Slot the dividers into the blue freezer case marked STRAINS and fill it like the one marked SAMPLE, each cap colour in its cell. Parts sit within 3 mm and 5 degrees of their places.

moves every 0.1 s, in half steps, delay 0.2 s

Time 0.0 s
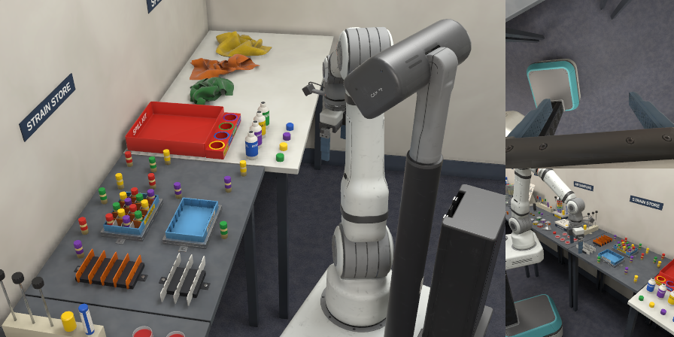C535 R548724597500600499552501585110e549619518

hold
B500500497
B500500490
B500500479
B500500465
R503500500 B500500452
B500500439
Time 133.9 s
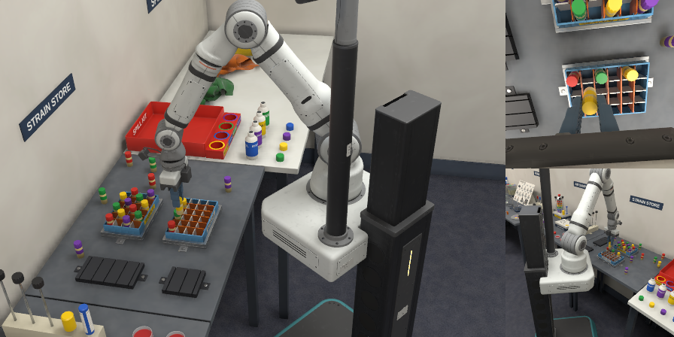C535 R439768599500600501523499597021e492634597

hold
hold
hold
hold
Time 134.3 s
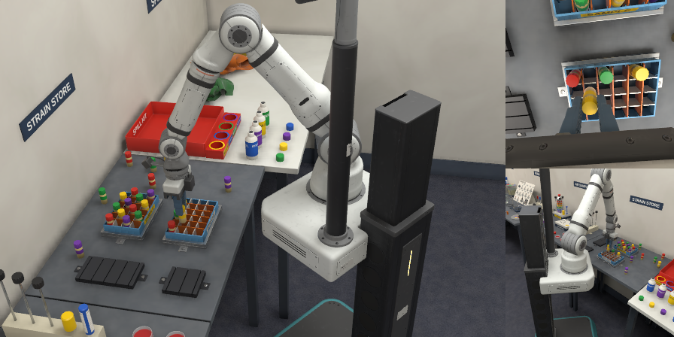C535 R440773598500600500523500597021e489636597

R500504503
R501510504
R503516503501500499500
R503522500
R500526500
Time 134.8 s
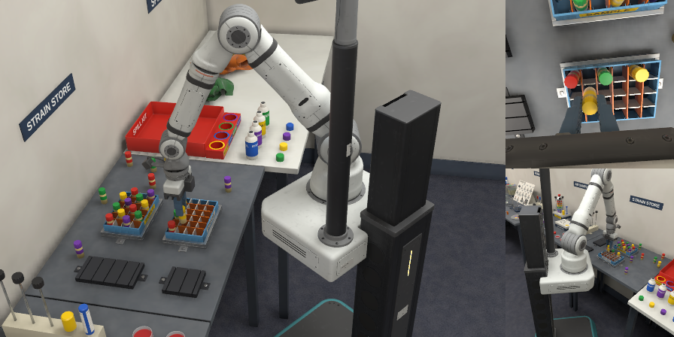C535 R440774598499600500523500597021e488636597

R500530500
R500528500
R500524500
R500516500
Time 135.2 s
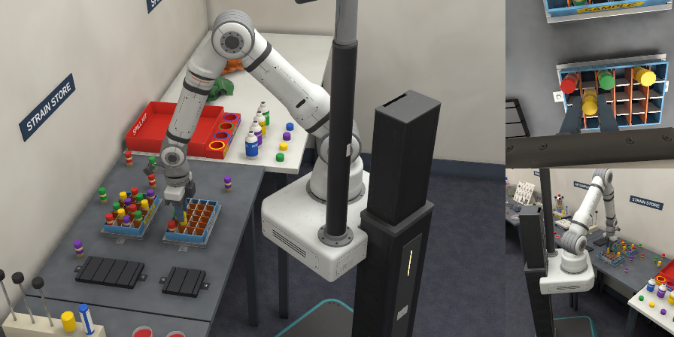C535 R441780598500600501523499597021e484639597

R500510500
hold
hold
R500500500500500500516
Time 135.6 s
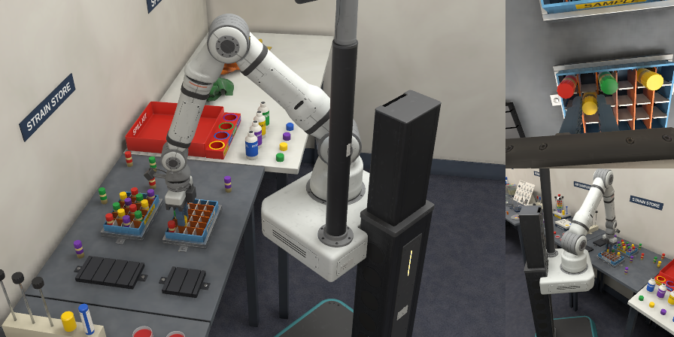C535 R441783598500600501523499597021e482642597

hold
hold
hold
hold
hold
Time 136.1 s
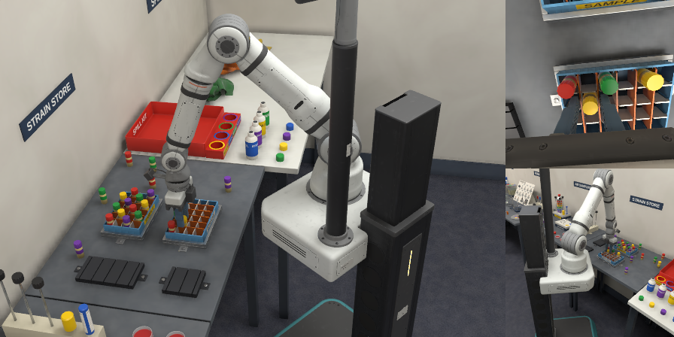C535 R440783598500600501523499597035e481642597

R500498500
R500488500
R500474500
R500462503
R500458508
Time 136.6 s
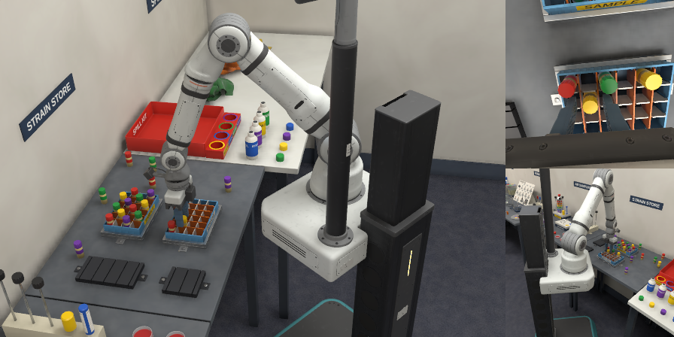C535 R440782598500600501523499597037e482641597

R495468530
R490486553
R483498584
R479500607
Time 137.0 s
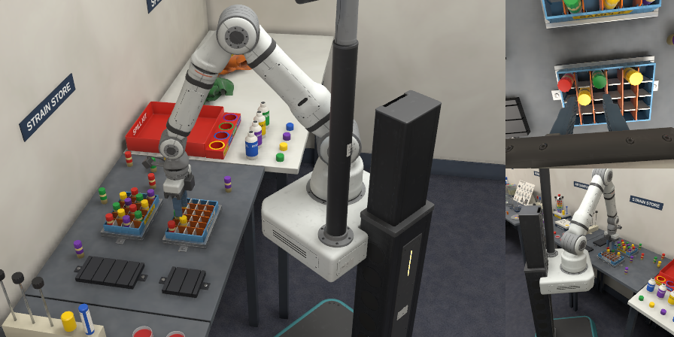C535 R440775602500600501523500597037e487637599

R474500622
R476502626500500500500
R477512617
R481520600
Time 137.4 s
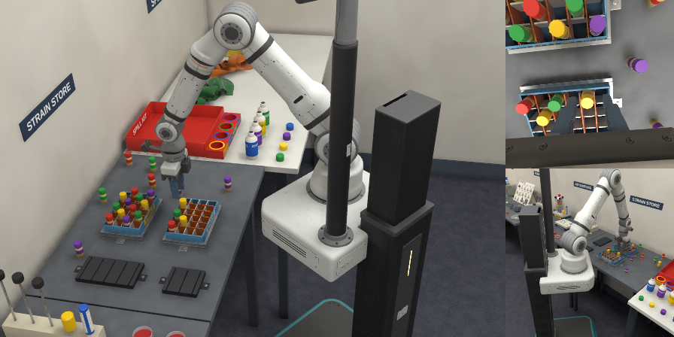C535 R435775625500600500523500597037e486639610

R486524570
R491522544
R495512518
hold
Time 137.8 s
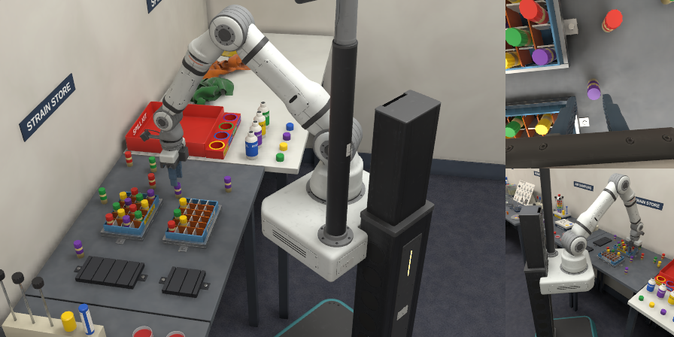C535 R432778642500600499523501597037e483645622

hold
hold
R500506500
R500512497
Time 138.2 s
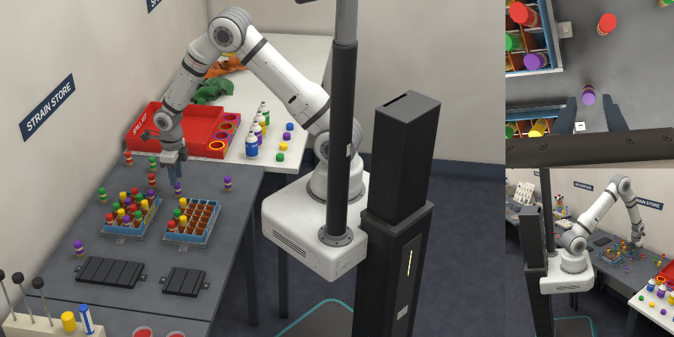C535 R431780645500600500523500597037e482647624

R500522497
R500528497
R501524499
R500516500
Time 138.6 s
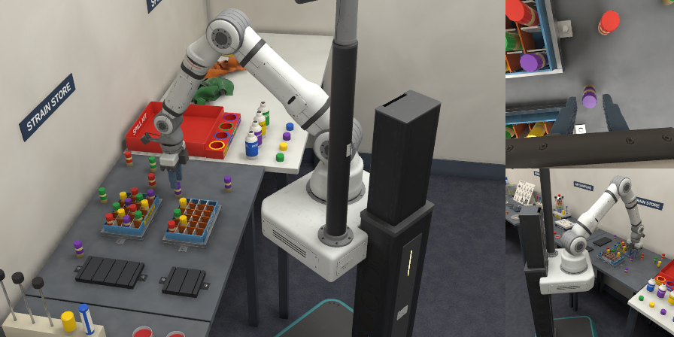C535 R431782644500600500523500597037e481648624

hold
hold
R500500500
hold
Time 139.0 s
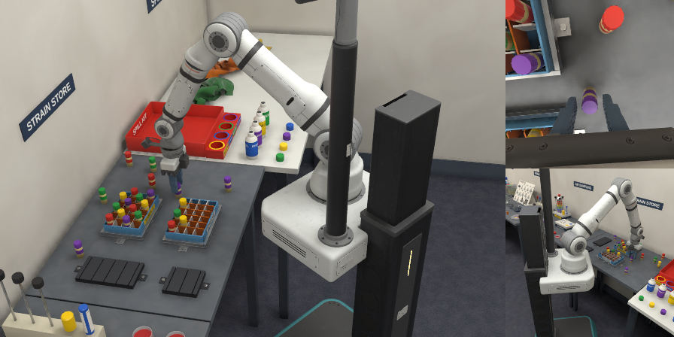C535 R431786644500600500523500597037e479651625

R500500500500498500479
hold
hold
hold
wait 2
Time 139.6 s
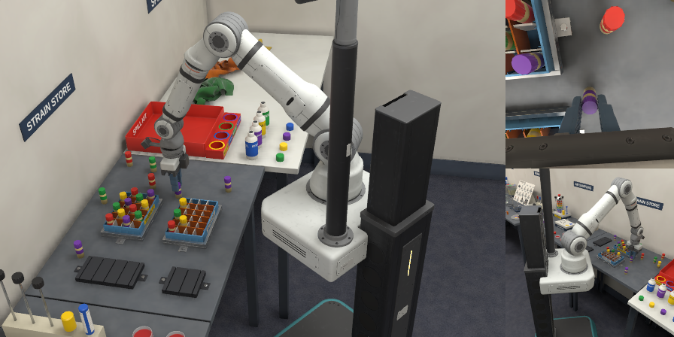C535 R431786644500600500522500597022e479651625

R501498499500500500492
R501496499
R500492500
R499486499
R502478496
R508458482
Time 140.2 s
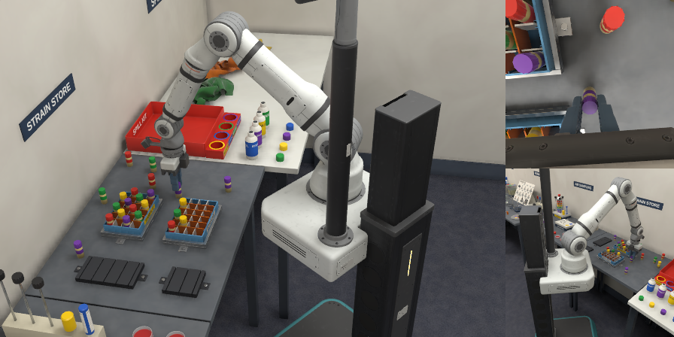C535 R431785644500600500522500597021e479650625

R514438465
R523428443
R530428423
R536444409
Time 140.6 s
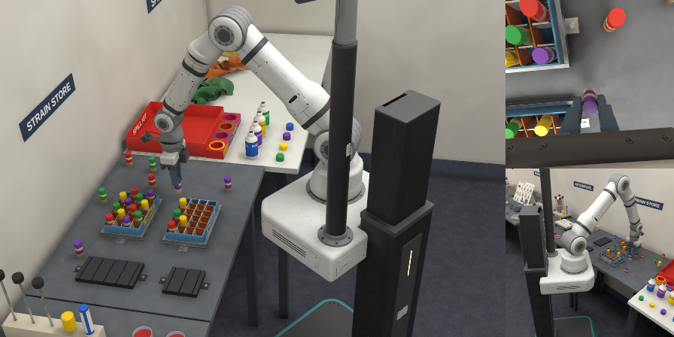C535 R432779642500600500522500597021e484644621

R539462401
R534488411
R527508429
R517528454
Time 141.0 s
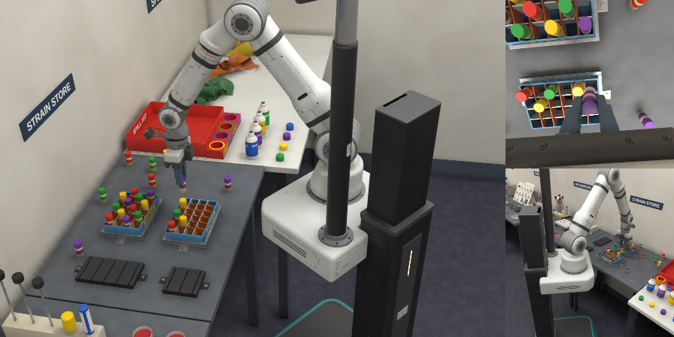C535 R440766623500600501522499597021e494633609

R509538475499500501500
R506534489
R502522496
hold
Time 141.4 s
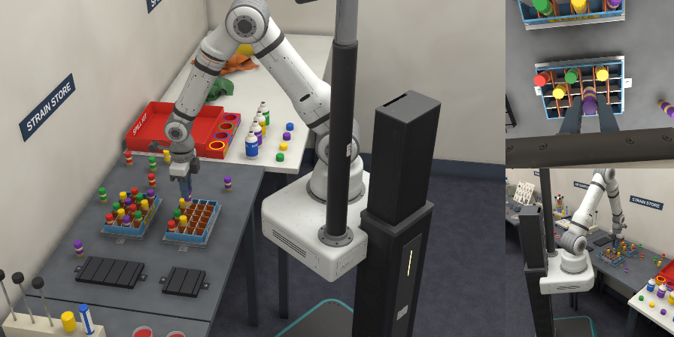C535 R444770612500600500522500597021e493633605

R500502500
hold
hold
R499504501
R497510500499502499500
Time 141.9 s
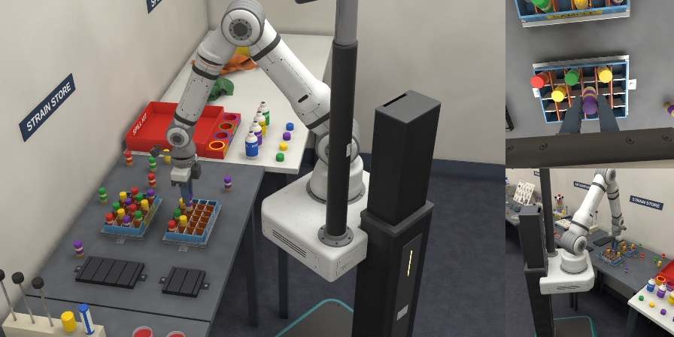C535 R444773611500600500522500597021e491635605

R497516500
R500522500
R501526501
R500530500
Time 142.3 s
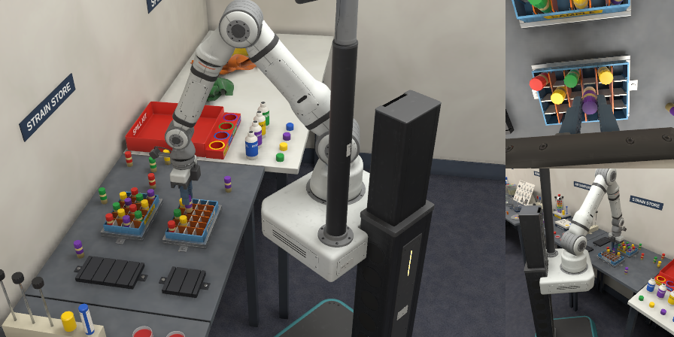C535 R444775611500600499523501597021e489636605

R500528500
R501524499
R501516499
R500510500
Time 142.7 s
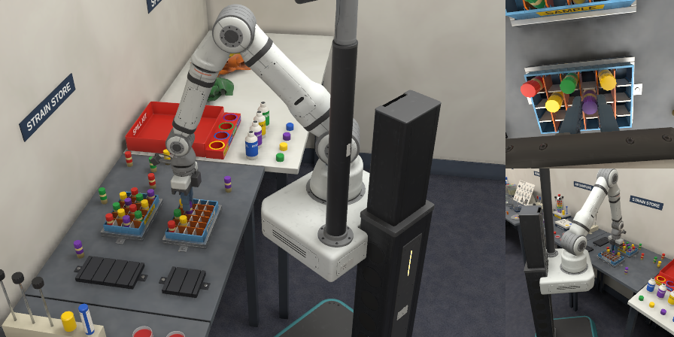C535 R444780611500600499523501597021e485640606

hold
R500502500
hold
hold
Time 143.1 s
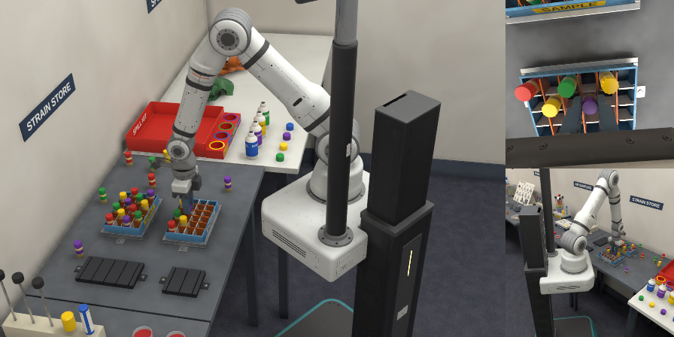C535 R444783611500600499523501597021e483641606

R500502500500500500516
hold
hold
hold
hold
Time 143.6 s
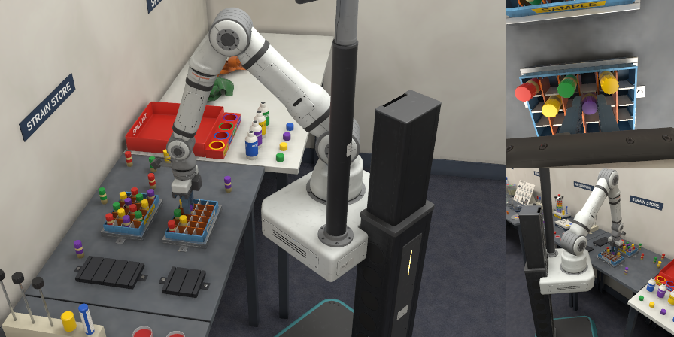C535 R444783611500600500523500597024e483641606

hold
R500492500
R500482500
R501464501
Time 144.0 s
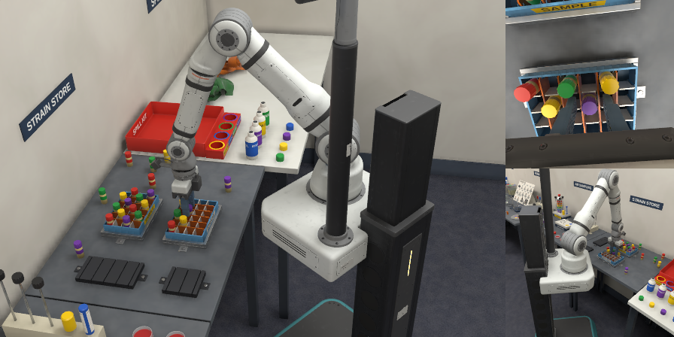C535 R444783611500600500523500597037e483641606

R498446504
R488442517
R473454533
R457474556
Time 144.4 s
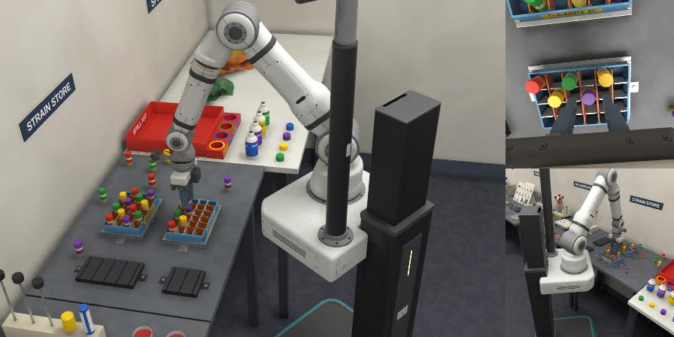C535 R443775612500600500523500597037e488637605

R441490577501500499500
R430498592
R426500599
R427504601501500501500
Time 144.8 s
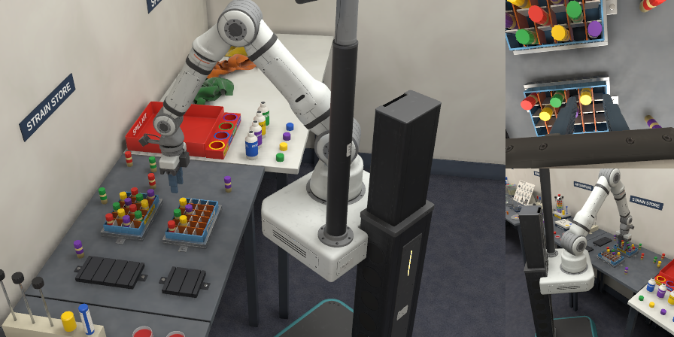C535 R433770625501600500523500597037e488637610

R426510599
R430524592
R438538583
R452542563
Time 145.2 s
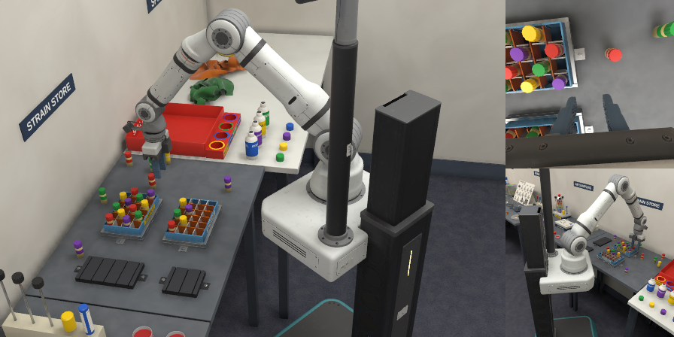C535 R420771643500600500523500597037e481647621

R467532541
R484518521
R494506508
hold
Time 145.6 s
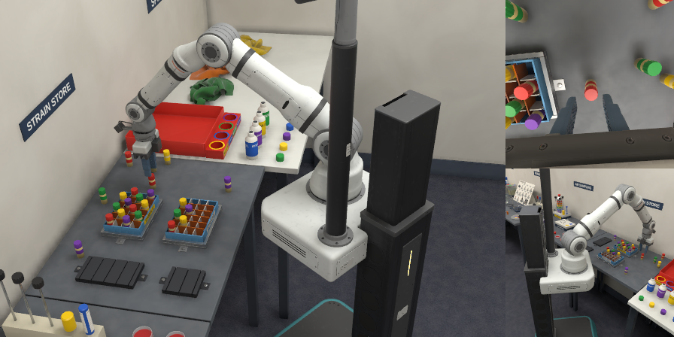C535 R409778657501600500523500597037e473660629

hold
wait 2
R501506499
R501512499
R500524497
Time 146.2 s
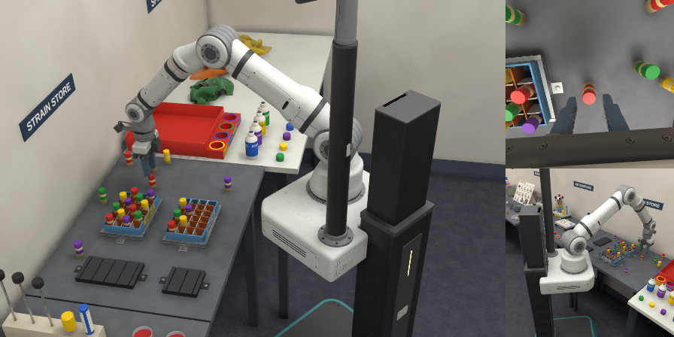C535 R408779658500600500523500597037e473661630

R499530499
R500526500
R500518500
hold
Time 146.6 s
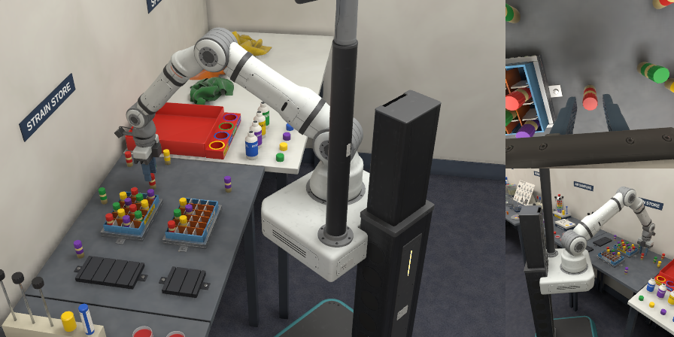C535 R408784658500600500523500597037e471663630

R500502500
hold
hold
R500500500500500500479
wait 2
R501498499
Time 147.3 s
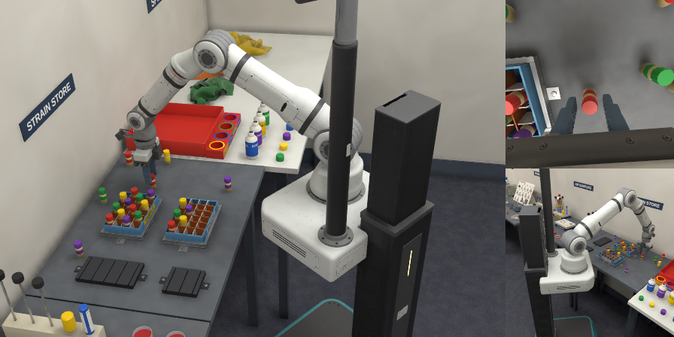C535 R408786658500600500523500597037e470665631

hold
hold
R500498500
R500496500500500500492
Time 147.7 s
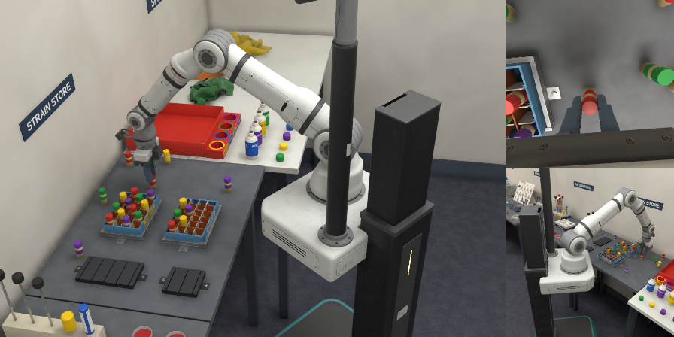C535 R408786658500600500523500597021e470665631

R501490499
R503482497
R512466489
R528448477
R545432461
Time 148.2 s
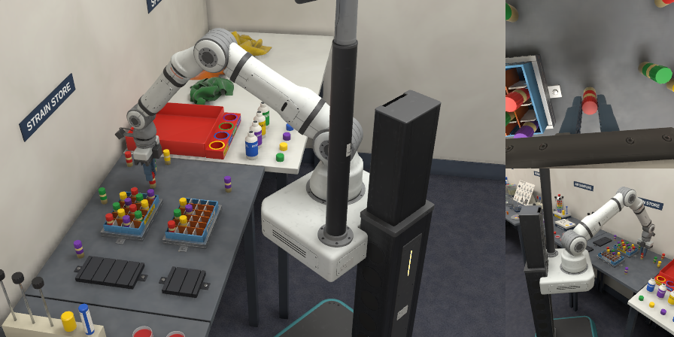C535 R408785658500600500523500597021e471663630

R563424447
R574432436
R580448428
R586474425
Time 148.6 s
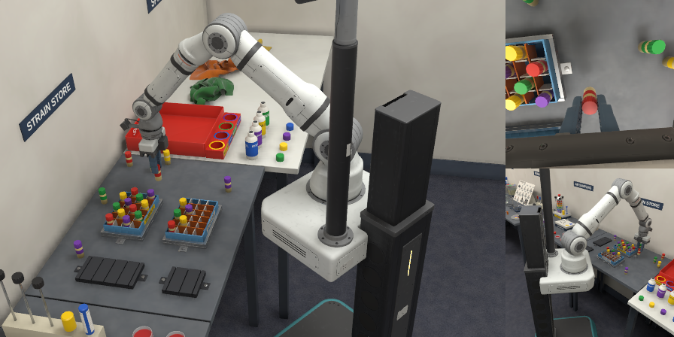C535 R417771650500600500523500597021e480649625

R586500425
R579522432
R567536440
R551538455
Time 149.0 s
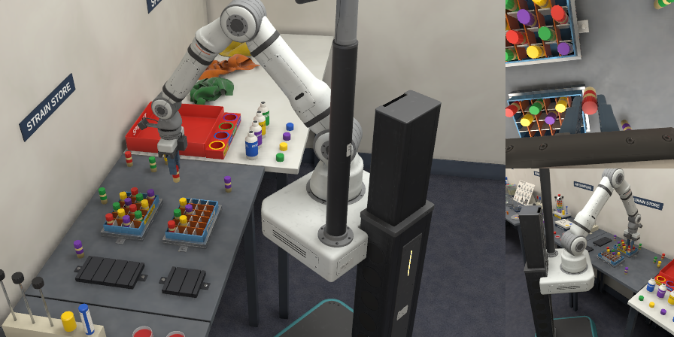C535 R435765635500600501523499597021e491636616

R534528471
R517516486
R507506493
hold
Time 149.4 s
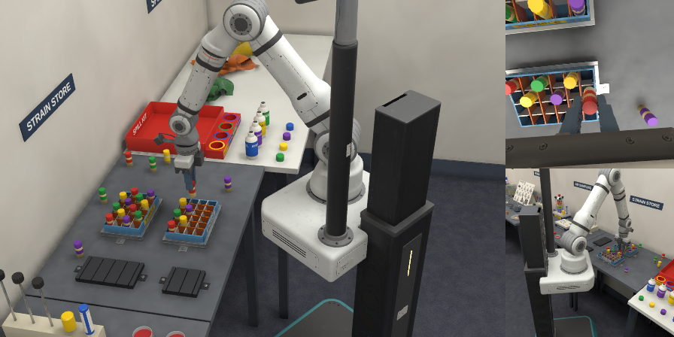C535 R445772626500600501523499597021e492635612

hold
R499500501
R499502501
R499506499
